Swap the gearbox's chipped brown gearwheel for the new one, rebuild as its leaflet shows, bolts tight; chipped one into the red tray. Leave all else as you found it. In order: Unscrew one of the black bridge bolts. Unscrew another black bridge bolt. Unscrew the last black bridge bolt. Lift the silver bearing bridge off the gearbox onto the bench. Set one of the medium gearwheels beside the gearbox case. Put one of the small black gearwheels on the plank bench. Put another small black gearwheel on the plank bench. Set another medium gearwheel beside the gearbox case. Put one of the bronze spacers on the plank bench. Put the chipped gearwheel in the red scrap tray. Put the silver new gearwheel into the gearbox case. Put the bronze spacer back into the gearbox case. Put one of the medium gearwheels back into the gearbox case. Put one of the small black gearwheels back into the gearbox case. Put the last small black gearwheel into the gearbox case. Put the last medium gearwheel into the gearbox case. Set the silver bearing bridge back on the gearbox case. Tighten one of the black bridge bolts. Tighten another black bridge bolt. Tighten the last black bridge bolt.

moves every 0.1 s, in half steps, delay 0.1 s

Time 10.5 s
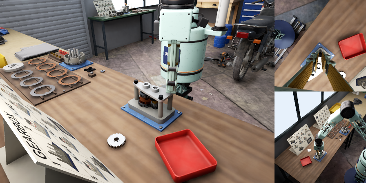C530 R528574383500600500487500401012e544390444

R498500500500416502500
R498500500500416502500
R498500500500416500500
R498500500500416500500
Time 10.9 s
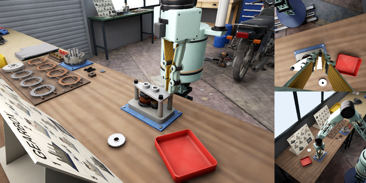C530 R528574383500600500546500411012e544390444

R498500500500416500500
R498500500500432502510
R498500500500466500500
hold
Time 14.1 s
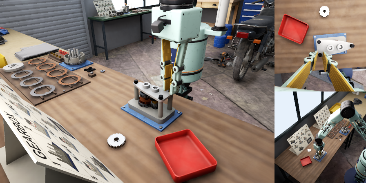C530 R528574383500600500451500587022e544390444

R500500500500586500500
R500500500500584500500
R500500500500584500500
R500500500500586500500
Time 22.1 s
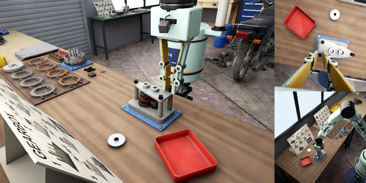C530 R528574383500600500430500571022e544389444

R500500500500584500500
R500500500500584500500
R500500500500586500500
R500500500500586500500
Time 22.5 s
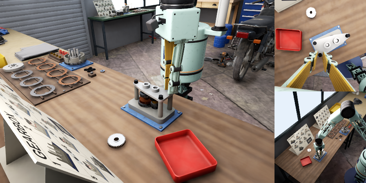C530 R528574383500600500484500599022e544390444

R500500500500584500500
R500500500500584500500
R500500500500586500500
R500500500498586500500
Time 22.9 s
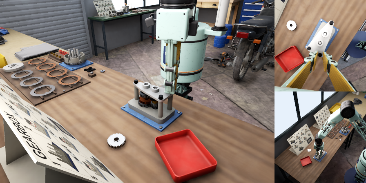C530 R528574383500600500544500590022e544390444

R500500500498586500500
R500500500500570500500
R500500500500538500500
hold
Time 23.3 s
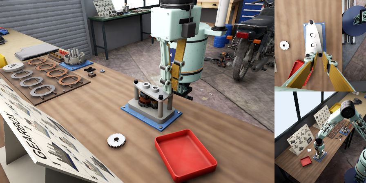C530 R528574383500600500584500554022e544389444

hold
R500500500500498500478
hold
hold
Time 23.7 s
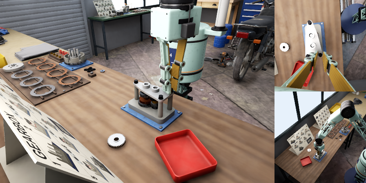C530 R528574383500600500585500553022e544389444

hold
hold
hold
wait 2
R500500500500466500500
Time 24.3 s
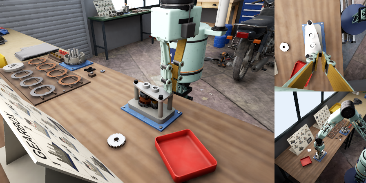C530 R528574383500600500585500553012e544389444

R500500500500432500500
R500500500500414500500
R500500500500414500500
R500500500500414500500
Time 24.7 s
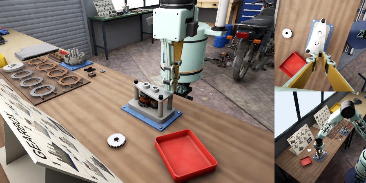C530 R528574383500600500551500586012e544389444

R500500500500416500500
R500500500500414500500
R500500500500414500500
R500500500502414500500
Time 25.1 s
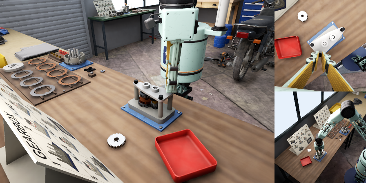C530 R528574383500600500492500600012e544389444

R500500500500416500500
R500500500500414500500
R500500500500414500500
R500500500500414500500
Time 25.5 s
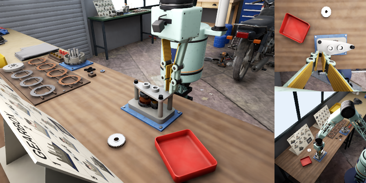C530 R528574383500600500435500576012e544389444

R500500502500416500500
R500500502500416502500
R500500502500414502500
R500500502500414500500
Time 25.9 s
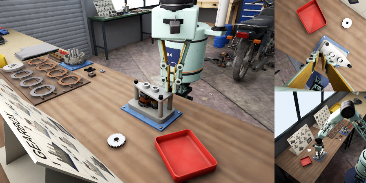C530 R528574383500600500403500525012e544389444

R498500502502414500500
R498500502502414500500
R498500502500414502500
R498500502500416500500
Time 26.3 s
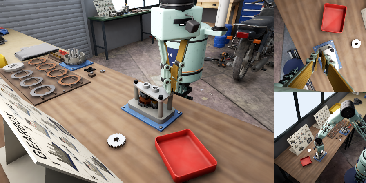C530 R528574383500600500407500463012e544390444

R498500500500416500500
R498500500502414500500
R498500500500414502500
R498500500500414502500
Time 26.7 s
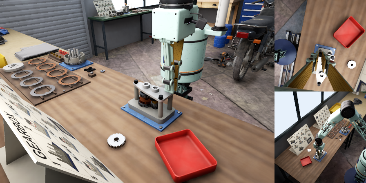C530 R528574383501600500445500417012e544390444

R498500500500414500500
R498500500500414500500
R498500500500414500500
R498500500500414502500
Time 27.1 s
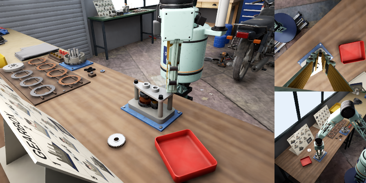C530 R528574383501600500504500400012e544390444

R498500500500414502500
R498500500498416500500
R498500500500416500500
R498500500500414500500
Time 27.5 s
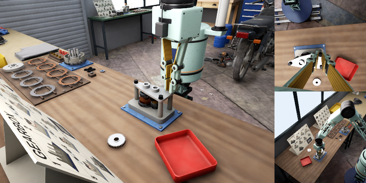C530 R528574383500600500561500421012e544389444

R498500500500424502510
R498500500500456500500
hold
hold
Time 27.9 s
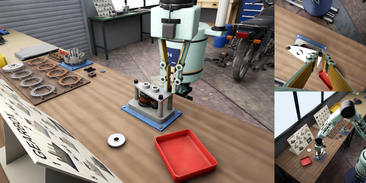C530 R528574383500600500589500454019e544389444

R500500500500512502500
R500500500500542502500
R500500500500570500500
R500500500500584500500
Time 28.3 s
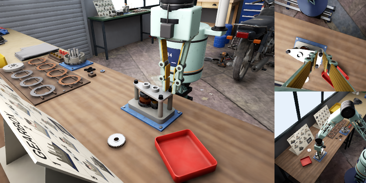C530 R528574383500600500578500438022e544389444

R500500500500586500500
R502500500500586500500
R500500500498586500500
R500500500500586500500
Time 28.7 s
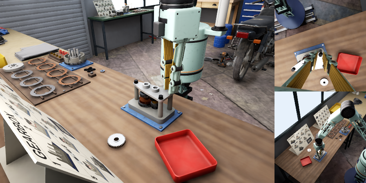C530 R528574383500600500528500404022e544389444

R500500500500586500500
R500500498500586500500
R500500500500586500500
R500500500500584500500
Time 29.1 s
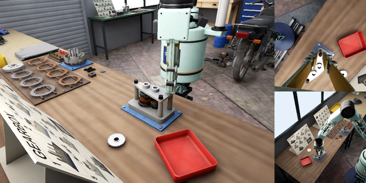C530 R528574383500600500466500406022e544389444

R500500500500584500500
R500500500500586500500
R500500500500586500500
R500500500500586500500
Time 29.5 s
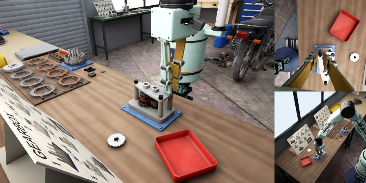C530 R528574383500600500418500443022e544389444

R500500500500586500500
R500500500500584500500
R500500500500584500500
R500500500500586500500
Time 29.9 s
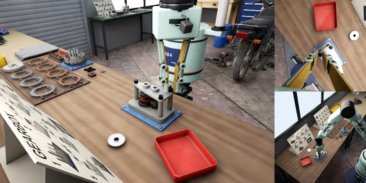C530 R528574383500600500400500501022e544389444

R500500500500586500500
R500500500500586500500
R500500500500586500500
R500500500500586500500
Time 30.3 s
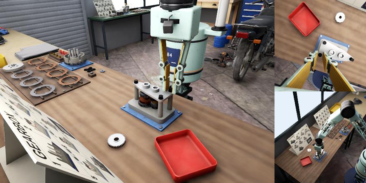C530 R528574383500600500419500559022e544389444

R500500500500584500500
R500500500500584500500
R500500500500586500500
R500500500500586500500
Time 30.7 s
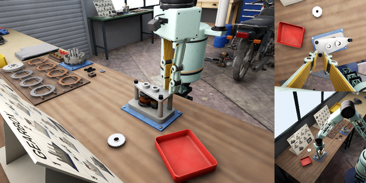C530 R528574383500600500468500595022e544389444

R500500500500586500500
R500500500500586500500
R500500500500586500500
R500500500500584500500
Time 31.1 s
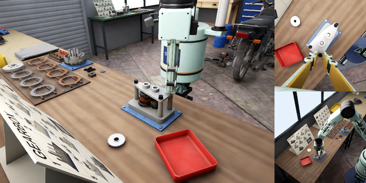C530 R528574383500600500530500595022e544390444

R500500500500584500500
R500500500500586500500
R500500500500570500500
R500500500500538500500
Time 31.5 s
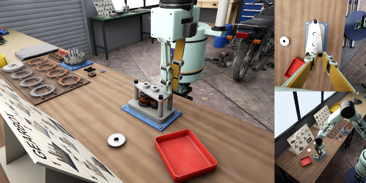C530 R528574383500600500579500561022e544390444

R500500500
hold
R500500500498498500478
hold
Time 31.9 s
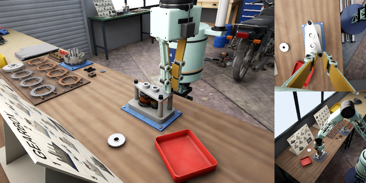C530 R528574383500600500585500553022e544390444

hold
hold
hold
hold
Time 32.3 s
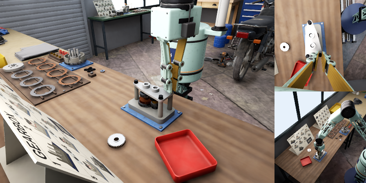C530 R528574383500600499585501553012e544389444

hold
hold
R500500500502466500500
R500500500502432500500
R500500500500414500500
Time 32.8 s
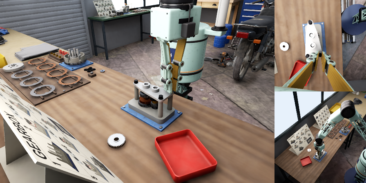C530 R528574383500600500580500560012e544389444

R500500500500414500500
R500500500500414500500
R500500500500414500500
R500500500500416500500
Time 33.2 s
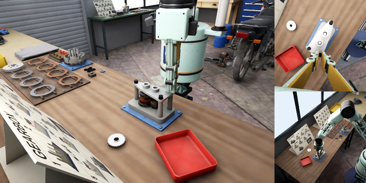C530 R528574383500600500530500595012e544389444

R500500500500414500500
R500500500500414500500
R500498500500414500500
R500500500500414502500
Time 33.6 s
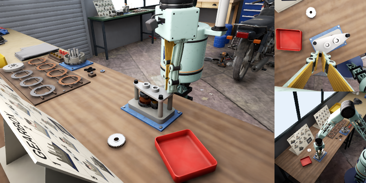C530 R528574383500600500469500595012e544389444

R500500500500414500500
R500500500500416500500
R500500500500416500500
R500500502500414502500
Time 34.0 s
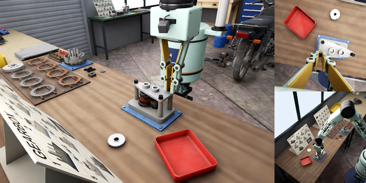C530 R528574383500600500420500560012e544389444

R500500502500414500500
R500500500502414500500
R498500502500414500500
R498500502500414502500
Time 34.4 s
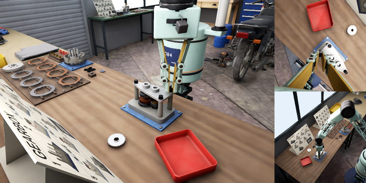C530 R528574383500600500400500502012e544389444

R498500502500416500500
R500500500502416502500
R498500500502414500500
R498500500500414500500
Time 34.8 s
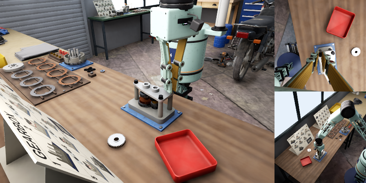C530 R528574383500600500417500444012e544389444

R498500500500416500500
R498500500500414502500
R498500500500414502500
R498500500500414500500
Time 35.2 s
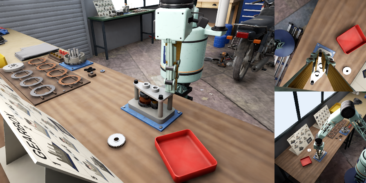C530 R528574383500600500466500406012e544390444

R498500500500416500500
R498500500500414500500
R498500500500416500500
R498500500500416500500
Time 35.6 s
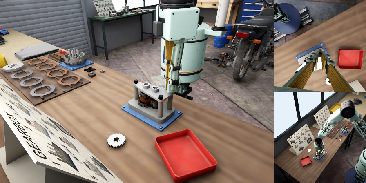C530 R528574383500600500527500404012e544389444

R498500500500414500500
R498500500500414500500
R498500500500424500510
R498500500500456500500
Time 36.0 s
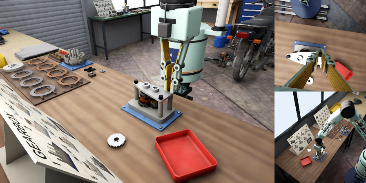C530 R528574383500600500578500437012e544389444

hold
hold
R500500500500512500500
R500500500500542500500
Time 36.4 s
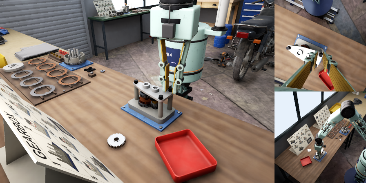C530 R528574383500600500589500454022e544389444

R500500500500570500500
R500500500500584500500
R500500500500586500500
R500500500500586500500
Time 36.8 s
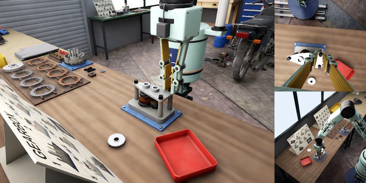C530 R528574383500600500562500422022e544389444

R500498500500586502500
R500500500500586502500
R502500498500586500500
R500500500500586500500
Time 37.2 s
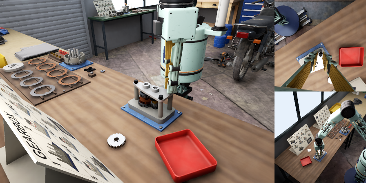C530 R528573383500600500505500400022e544389444

R500500500500586500500
R500500500500586500500
R500500500500584500500
R500500500500584500500
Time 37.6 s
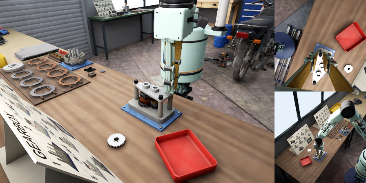C530 R528574383500600500445500416022e544389444

R500500500500586500500
R500500500500586500500
R500500500500584500500
R500500500500584500500
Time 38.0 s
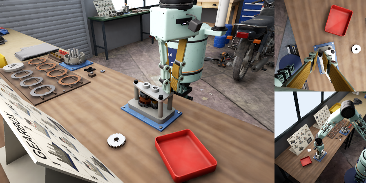C530 R528574383500600500407500463022e544389444

R500500500500586500500
R500500500500586500500
R500500500500586500500
R500500500500586500500
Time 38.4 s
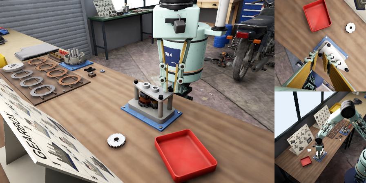C530 R528573383500600500403500524022e544389444

R500500500500586500500
R500500500500584500500
R500500500500584500500
R500500500500586500500
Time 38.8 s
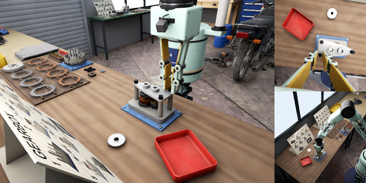C530 R528574383500600500435500576022e544389444

R500500500500586500500
R500502500500586500500
R500500500500586500500
R500498500500584500500
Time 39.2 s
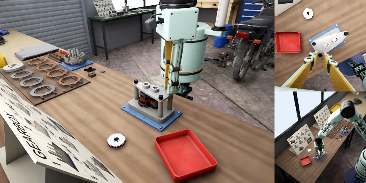C530 R528574383500600500491500600022e544389444

R500500500500584500500
R500500500500586500500
R500500500500586500500
R500500500500586500500
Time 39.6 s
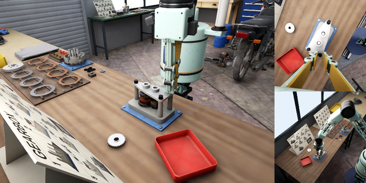C530 R528574383500600500551500586022e544389444

R500500500500570500500
R500500500500536500500
R500500500500510500500
hold
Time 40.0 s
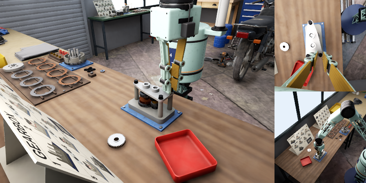C530 R528574383500600500584500553022e544389444

R500500500500500500478
hold
hold
hold
